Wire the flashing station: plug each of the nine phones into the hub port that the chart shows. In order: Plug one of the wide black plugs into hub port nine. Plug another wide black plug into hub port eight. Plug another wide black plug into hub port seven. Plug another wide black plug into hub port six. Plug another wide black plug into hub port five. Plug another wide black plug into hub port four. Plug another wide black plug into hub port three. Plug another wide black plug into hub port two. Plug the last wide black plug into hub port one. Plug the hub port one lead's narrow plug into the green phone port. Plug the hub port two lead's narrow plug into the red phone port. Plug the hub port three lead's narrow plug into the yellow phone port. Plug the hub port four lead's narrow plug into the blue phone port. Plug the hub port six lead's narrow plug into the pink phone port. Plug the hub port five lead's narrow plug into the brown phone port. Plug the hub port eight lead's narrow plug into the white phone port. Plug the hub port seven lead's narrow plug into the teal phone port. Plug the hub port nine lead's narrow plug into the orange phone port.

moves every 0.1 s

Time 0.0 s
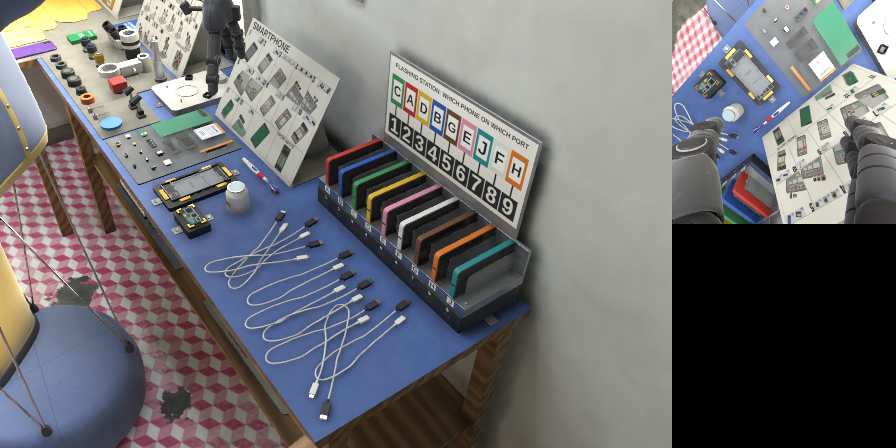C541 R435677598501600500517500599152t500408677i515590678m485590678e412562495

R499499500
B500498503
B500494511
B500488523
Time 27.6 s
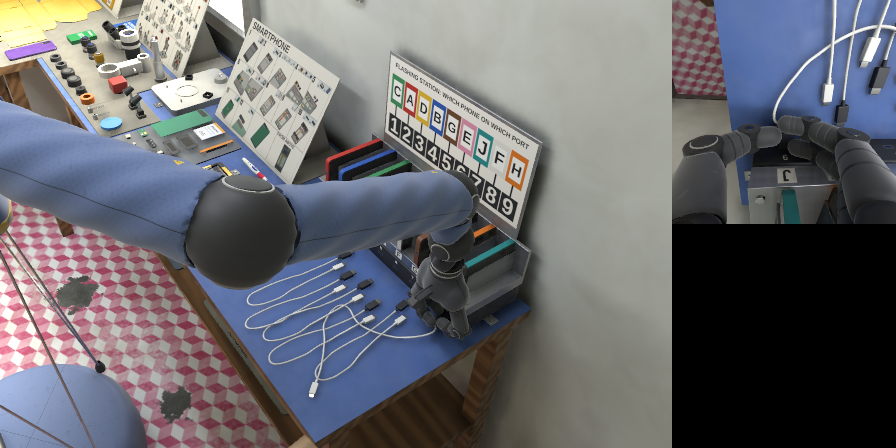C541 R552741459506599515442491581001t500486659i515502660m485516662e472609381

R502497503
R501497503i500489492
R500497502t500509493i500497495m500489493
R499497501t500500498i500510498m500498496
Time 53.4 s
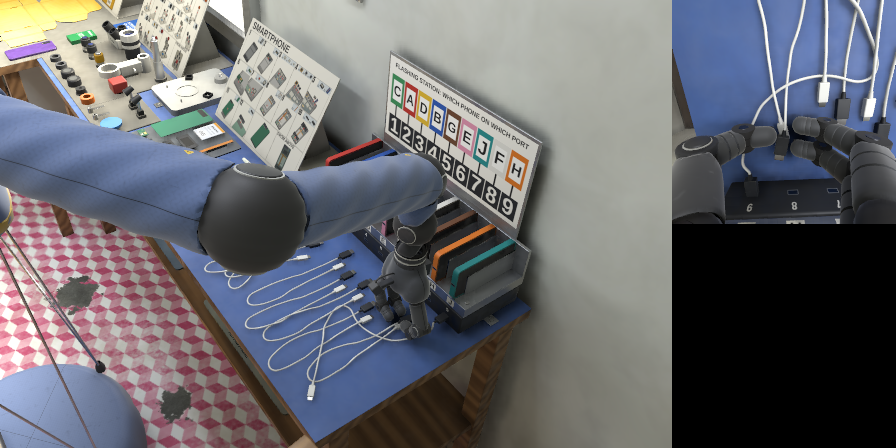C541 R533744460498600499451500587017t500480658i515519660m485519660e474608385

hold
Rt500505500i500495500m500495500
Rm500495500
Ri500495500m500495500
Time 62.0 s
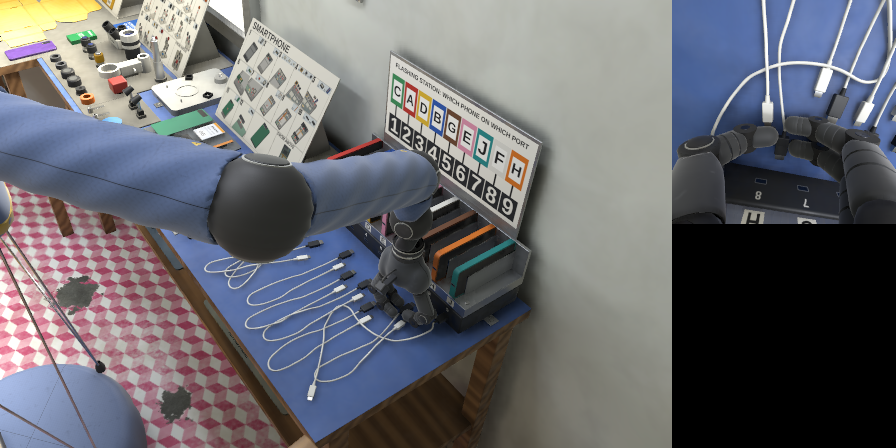C541 R535747468502600502429500571008t500482658i515509660m485516660e476608390

Rt500503499i500499499m500498499
Rt500507497i500497498m500495498
Rt500509496i500495497m500493497
hold
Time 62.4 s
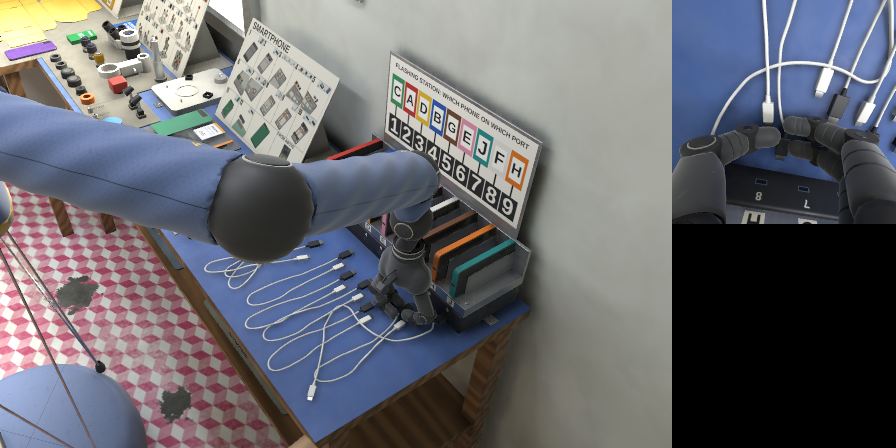C541 R535747468502600502429500571005t500484658i515508659m485516659e476608390

Ri500495498m500493498
hold
Rt500508496m500492497
hold
Ri500495498
hold
R499494500
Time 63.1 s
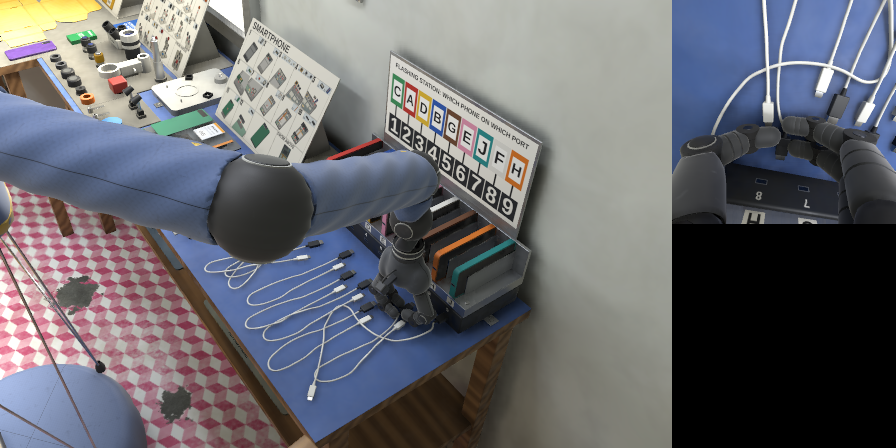C541 R535747468502600502429500571004t500484658i515507659m485516660e476608390

R500485498
R502482495500500499500
R505488491499500497500
R505495492499500497500
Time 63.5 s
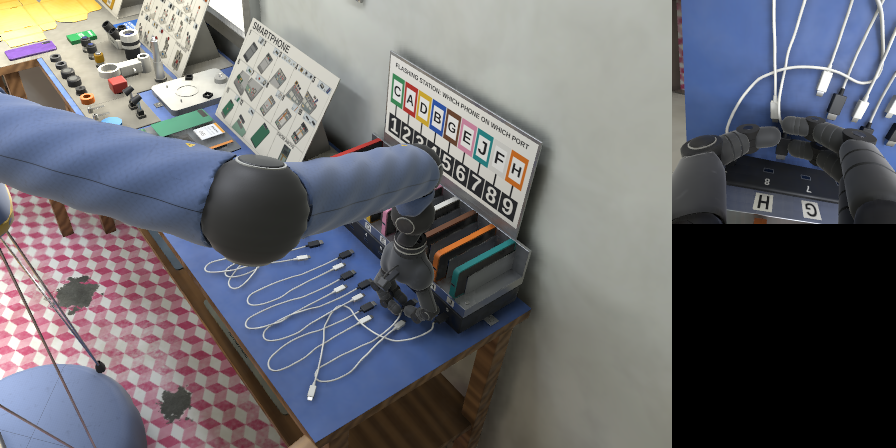C541 R536742466504600502429501571004t500485658i515507659m485516660e474606387

R503498495
hold
hold
hold
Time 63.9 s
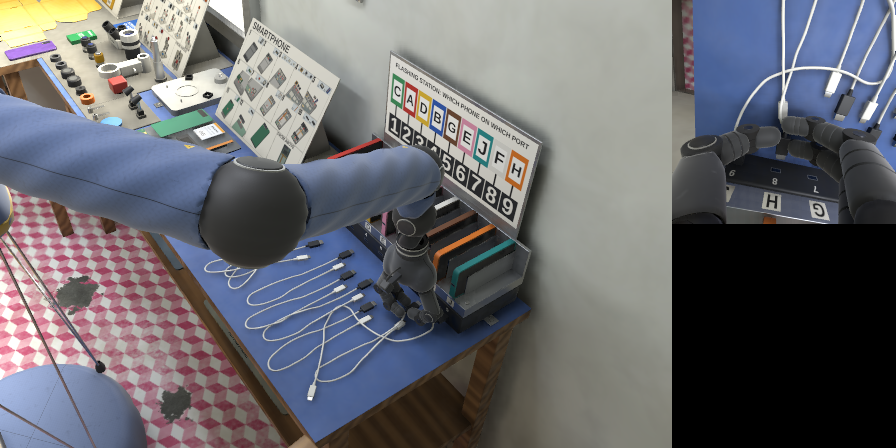C541 R537742465505600501429502571004t500485658i515507659m485516660e474606386

R503497504500504499500
R507497508500507499500
R508498509500506500500
R507498507
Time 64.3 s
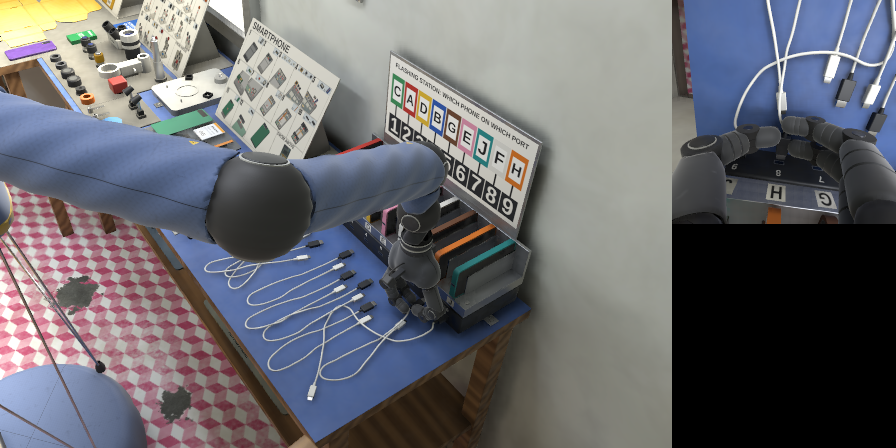C541 R540742467505600501435502576004t500485658i515506659m485516660e475607389

R506499505
R503499503
R501499502
hold
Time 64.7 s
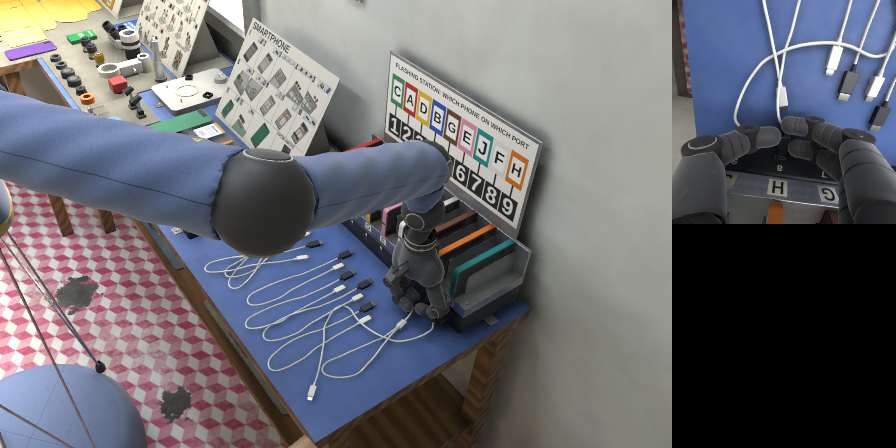C541 R542742468505600501435502576003t500485658i515506659m485516660e476607391

hold
R498499499
R495498498501500499500
R494497496503503498500
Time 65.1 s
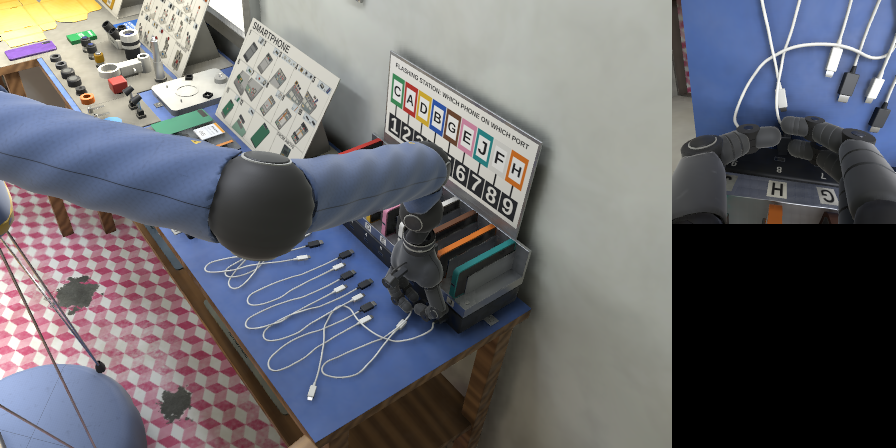C541 R541742468506600502435502576003t500485658i515506659m485516660e476607390

R493495496506506496500e490500476
R493495496507506496500e488503475
R494496496507505496500e488504477
R496498498504503498500
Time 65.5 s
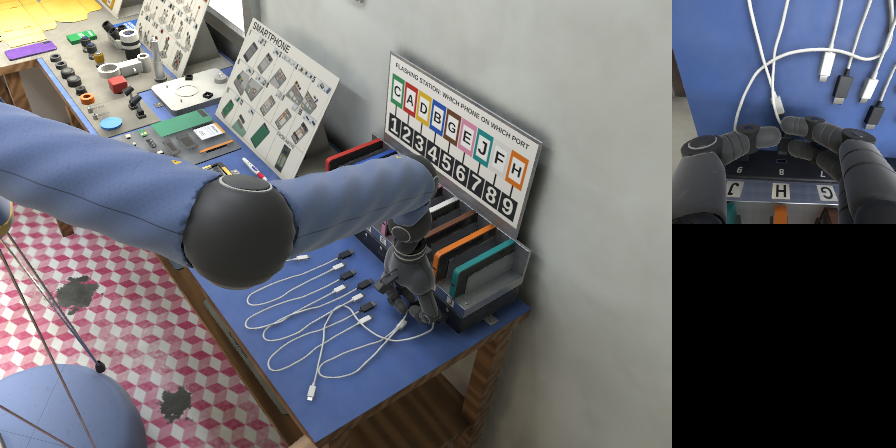C541 R539741466512599510442498581003t500485658i515506659m485516660e471608380

hold
hold
hold
hold
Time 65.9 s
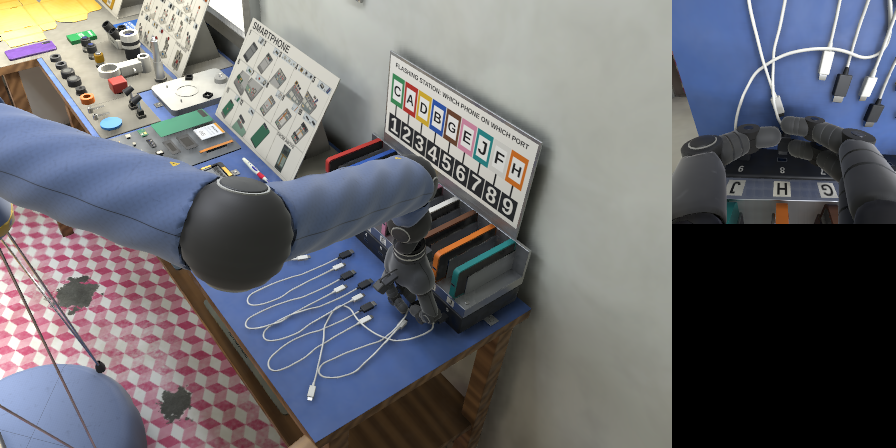C541 R539741467512599511442498581003t500485658i515506659m485516660e471608379

R500498501502500498500
R502497502503500496500
R503497502
R503498503
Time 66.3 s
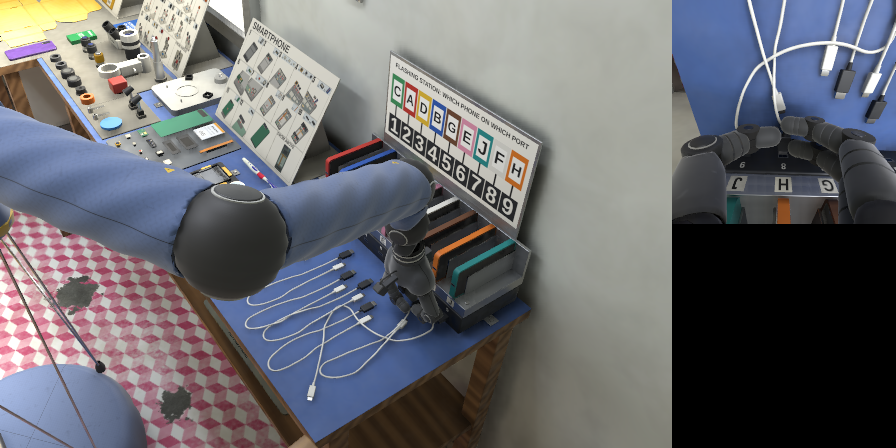C541 R540741467515598513442498581003t500485658i515506659m485516660e469608377

R503499504
R503500503
hold
hold
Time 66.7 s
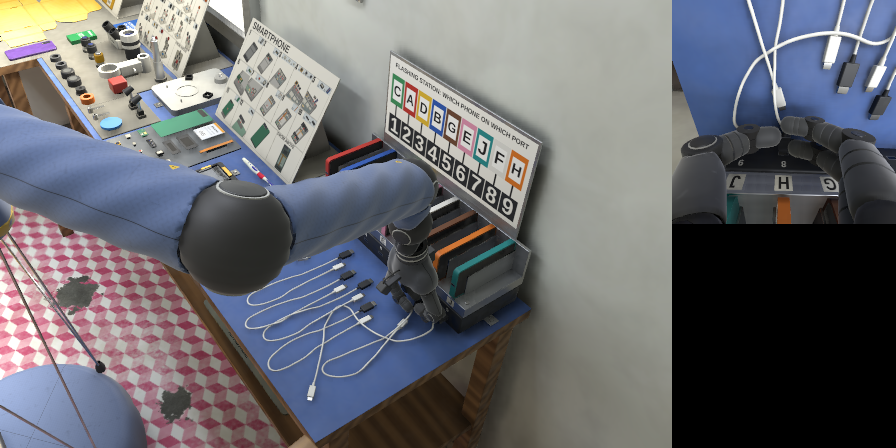C541 R542741468515598513442498581003t500485658i515505659m485516660e470608378

hold
R492498505497497503500t500509496i500496498m500491496
R485498509493494506500
R484500512492493508500
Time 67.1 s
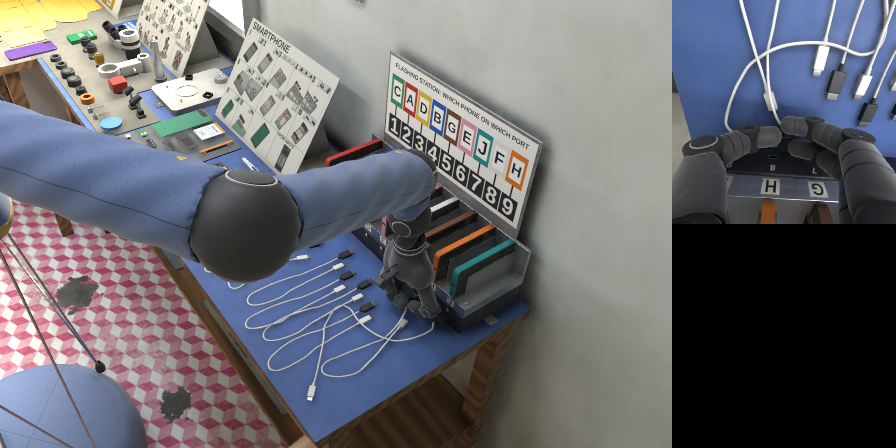C541 R538741470509599508437499578003t500486659i515505659m485516661e472608382

R485503510492493508500
R490508505
R495512502498498502500
R498509499
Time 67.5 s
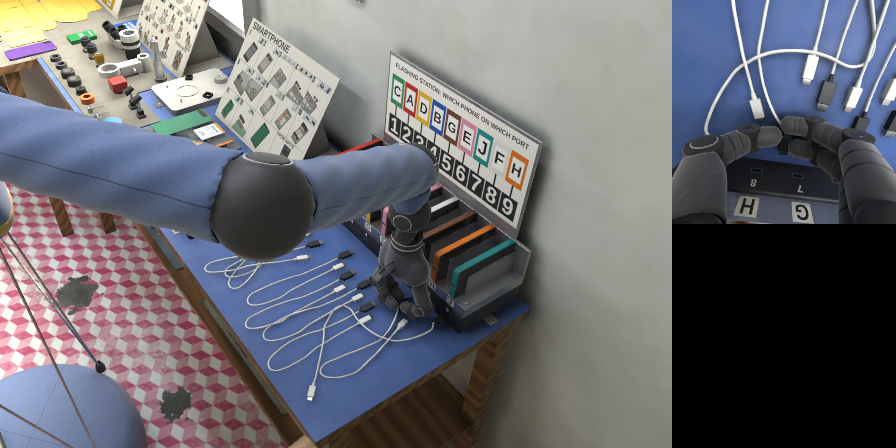C541 R535745472503600503433500575003t500486659i515506659m485516660e476608390

hold
hold
hold
Rt500508495
R499501500t500503497i500503499m500495498
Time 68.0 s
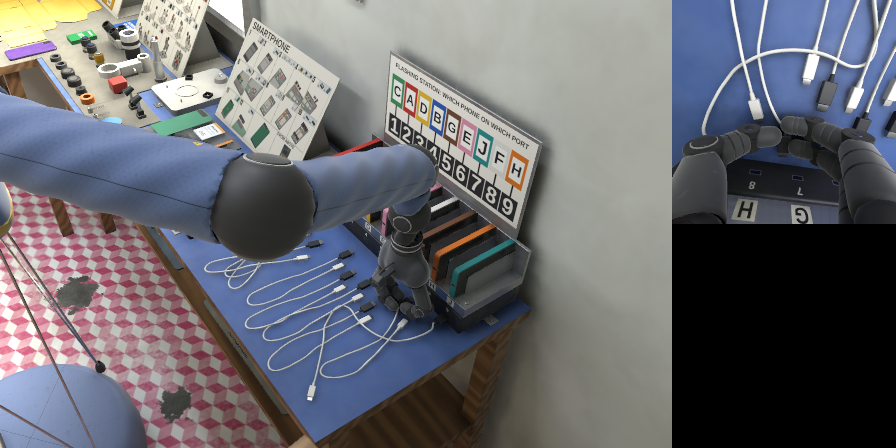C541 R535746472503600503433500575003t500485659i515505659m485516660e476608391

R499502500t500496499i500511500m500501499
R499503500t500494500i500514501m500503500
Rt500493501i500511502m500504501
hold
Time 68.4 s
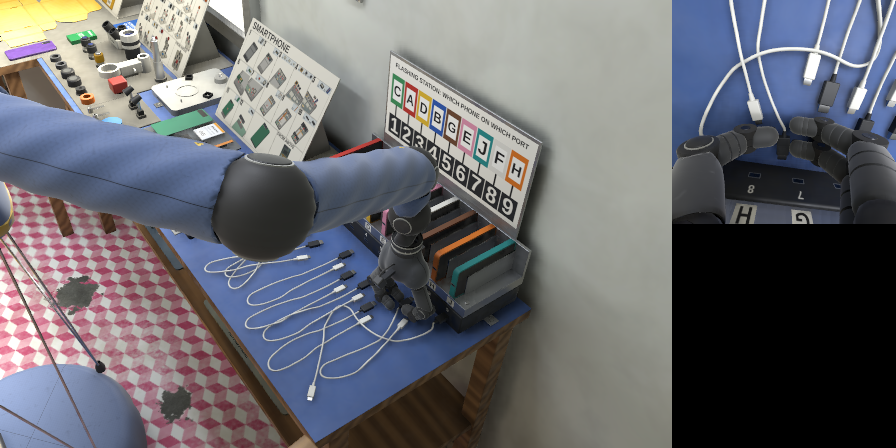C541 R535747472503600503433500574013t500481658i515516659m485518660e476609391

Rt500497501i500503501
Rt500498501i500503501
Rt500498501i500503501
R498499500500498500500
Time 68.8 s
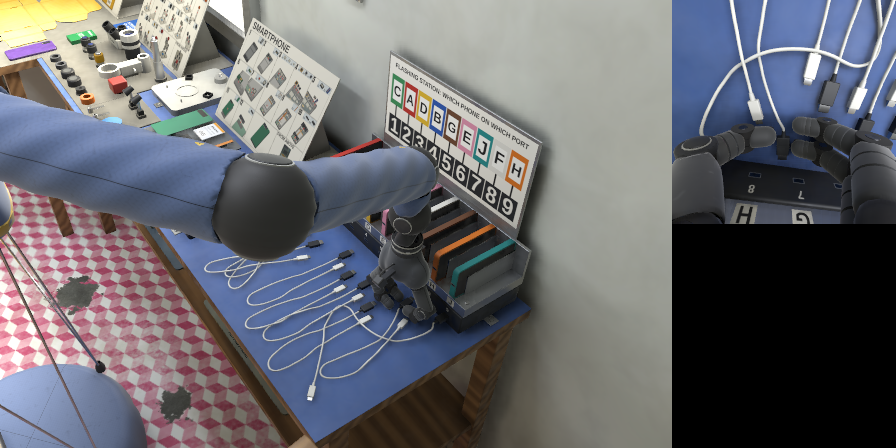C541 R535747472502600503433500574018t500479658i515519659m485520660e477609392

R499499500500496500500
Ri500502501
Rt500499501
Ri500501501
Ri500501502
Rt500504501i500497501m500496500
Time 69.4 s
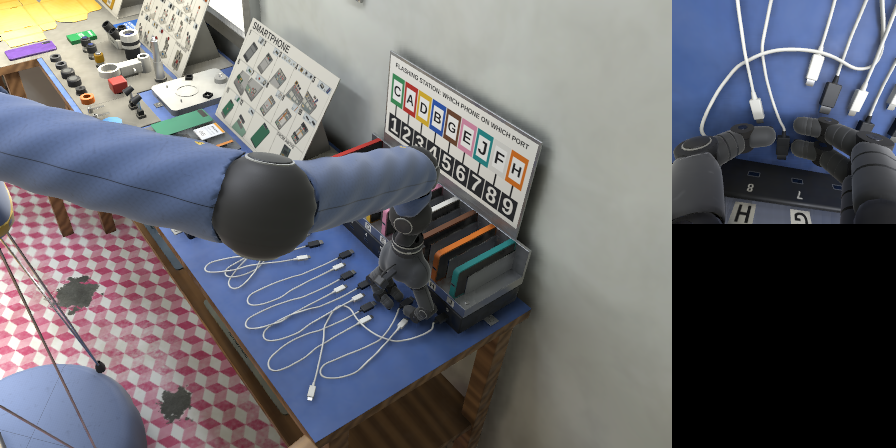C541 R535747472502600503431500572019t500479658i515520660m485520660e477609392

Ri500496501m500495500
Rt500505500i500495500m500495500
Rt500504500i500495500m500495500
Rt500499500i500495500m500500499
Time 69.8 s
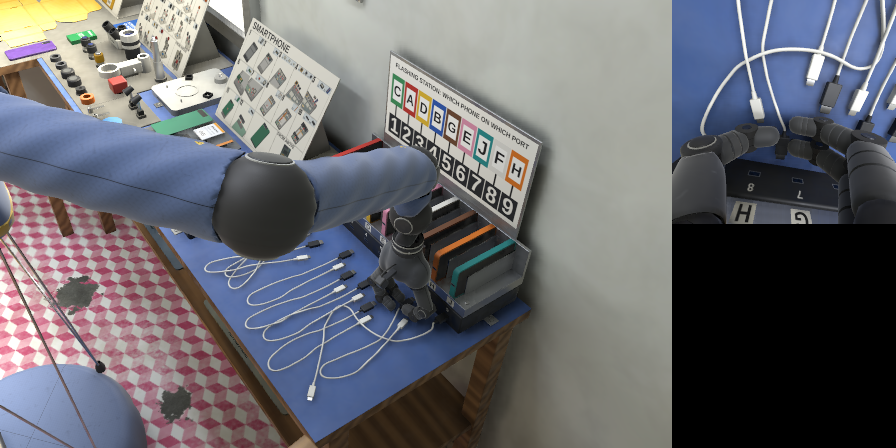C541 R535746472502600503431500572010t500483659i515515660m485516661e477609392

Ri500495500m500500499
Ri500495500
Ri500495500
Rt500501500i500501500m500499500
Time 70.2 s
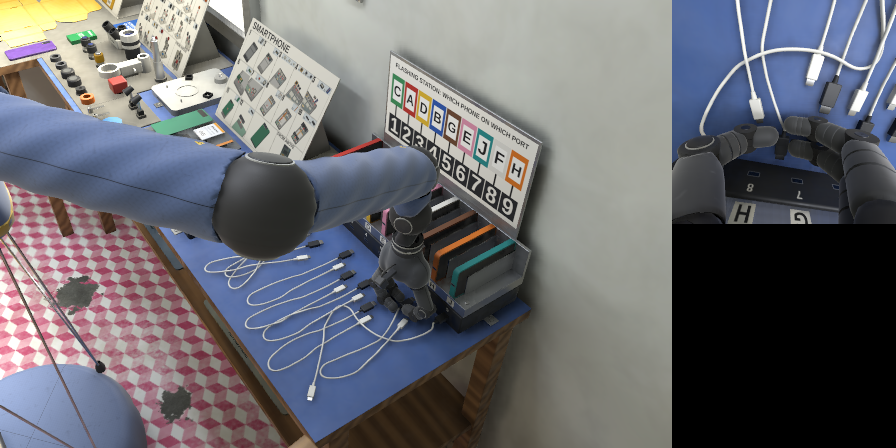C541 R535747472502600503431500572008t500482658i515508660m485516660e477609392

Rt500505498i500500499m500496498
Rt500508496i500498498m500494497
Rt500508496i500496498m500493497
Ri500495498
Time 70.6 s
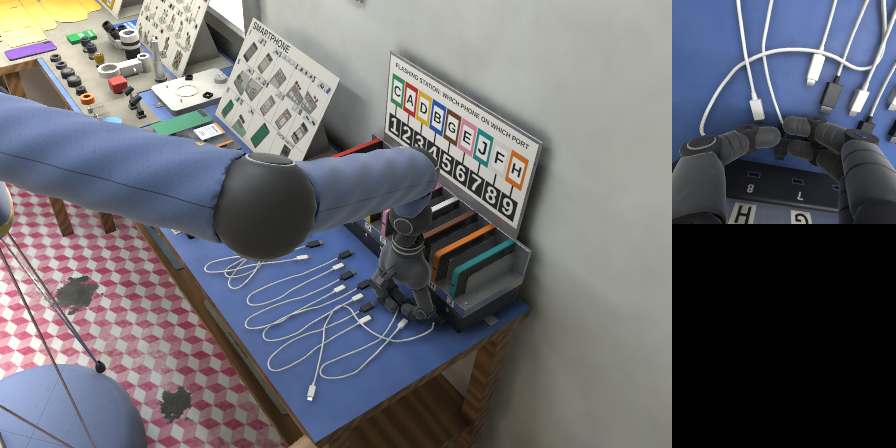C541 R535747472502600503431500572005t500484658i515508658m485516660e477609392

Rt500508496m500492497
Ri500496498
hold
Ri500496498
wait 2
R499489499
R499480497e499491496
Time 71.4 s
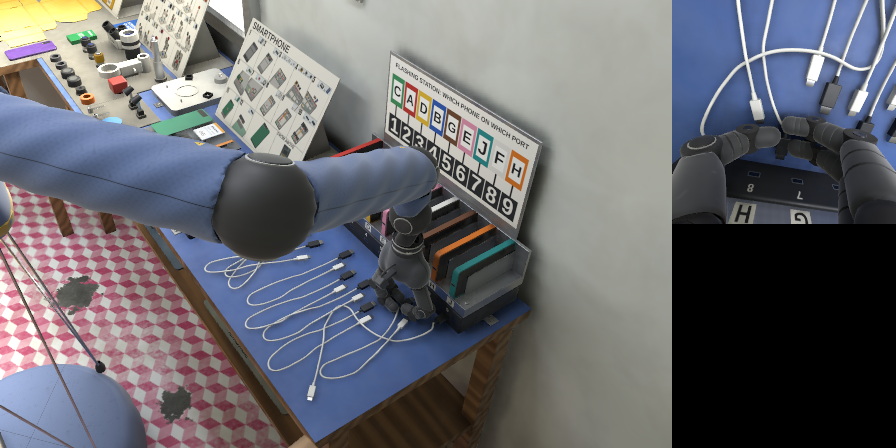C541 R535746472502600503431500572004t500484658i515507658m485516660e476608391

R501477489499499498500
R504483483498499497500
R504496483
R503503489
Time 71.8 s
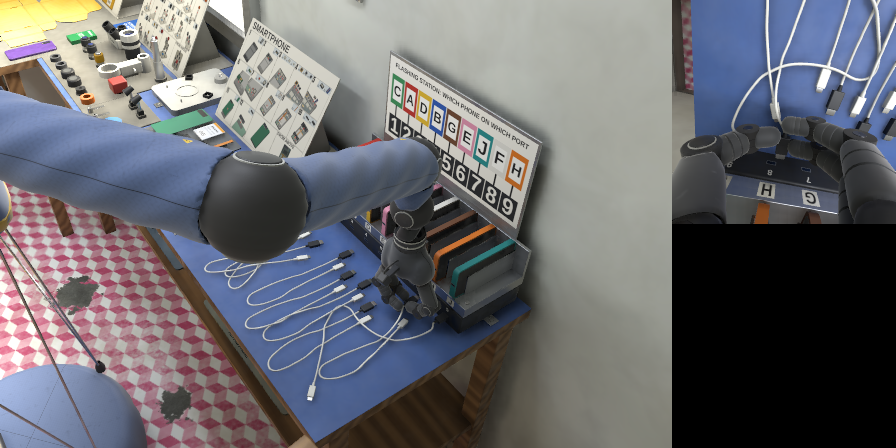C541 R536739467505600501430502571004t500485658i515507658m485516660e474605386

R501505495
R500501499500500499500
hold
hold
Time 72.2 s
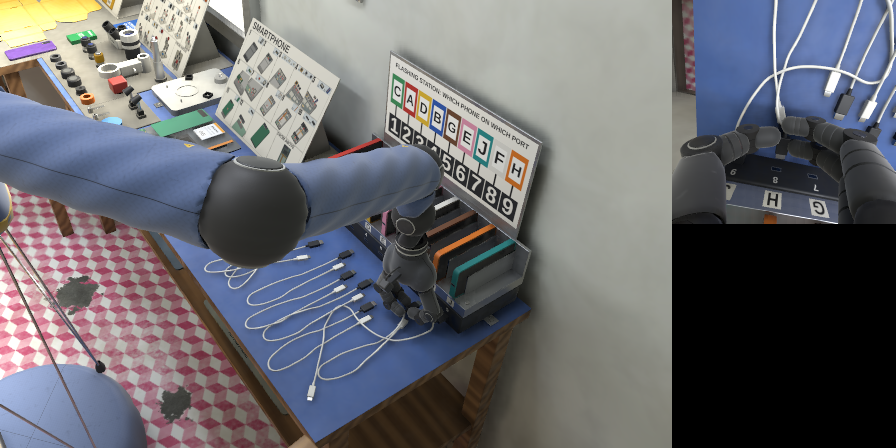C541 R537741465505600501430503571004t500485658i515507658m485516660e474606386

R502496504500503500500
R507496507500505500500
R508496508
R506498506
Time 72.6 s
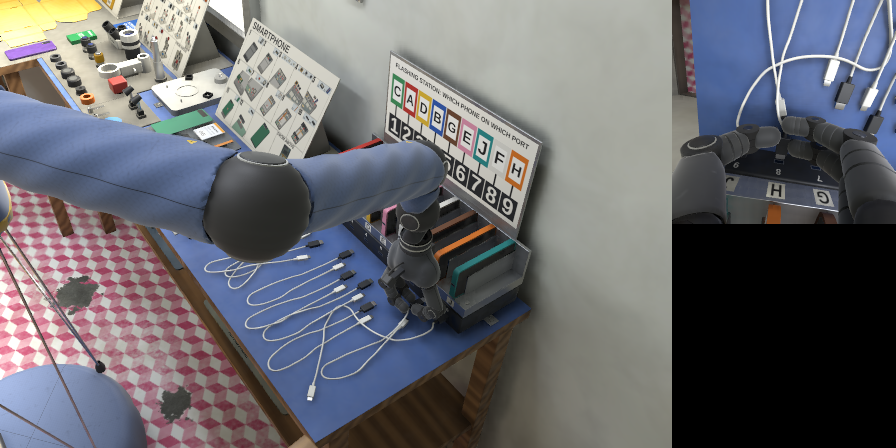C541 R540741467505600501433503574004t500485658i515507658m485516660e475606389

R504500504
R502501502
R500500501
hold
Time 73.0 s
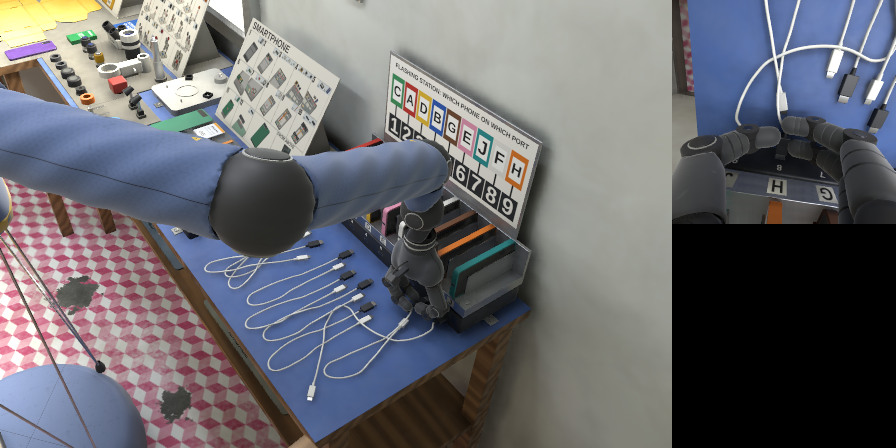C541 R541741468505600501433503574004t500485658i515507658m485516660e476606390

hold
R500499501
R501499501
hold
hold
